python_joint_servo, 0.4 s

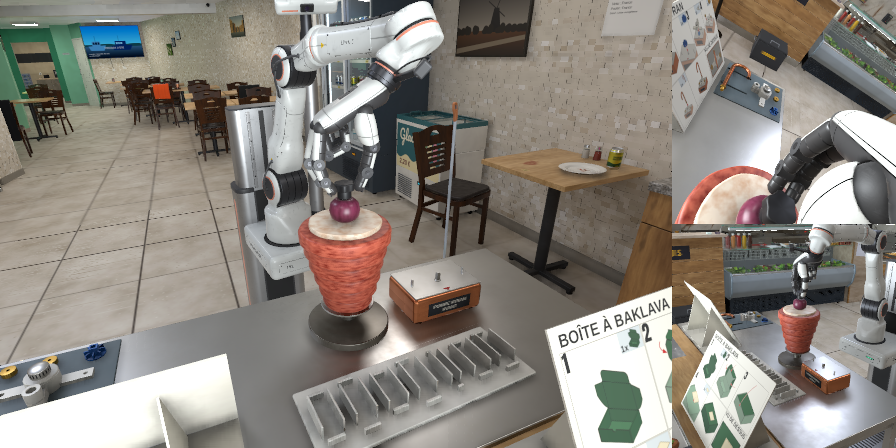R joints -9 10 77 -88 141 61, 538 -50 334, 2 -1 -100, -38 -93 0, 33, tips 20 38 176, 34 92 178, 9 92 178, -14 60 80, -31 60 72. Torso joints 468. Camera 1181 -394 571, -82 41 -40, 46 88 -4
arm.servo_j([-0.165, 0.180, 1.350, -1.544, 2.466, 1.058])
arm.gripper.move(0.033)
arm.move_thumb(0.020, 0.038, 0.176)
arm.move_index(0.034, 0.092, 0.178)
arm.move_middle(0.009, 0.092, 0.178)
arm.move_ring(-0.014, 0.060, 0.080)
arm.move_little(-0.031, 0.060, 0.072)
torso.move(0.468)

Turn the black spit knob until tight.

arm.servo_j([-0.164, 0.183, 1.343, -1.549, 2.472, 1.047])
arm.gripper.move(0.037)
arm.move_thumb(0.020, 0.035, 0.176)
arm.move_index(0.034, 0.094, 0.178)
arm.move_middle(0.009, 0.095, 0.179)
arm.move_ring(-0.015, 0.059, 0.080)
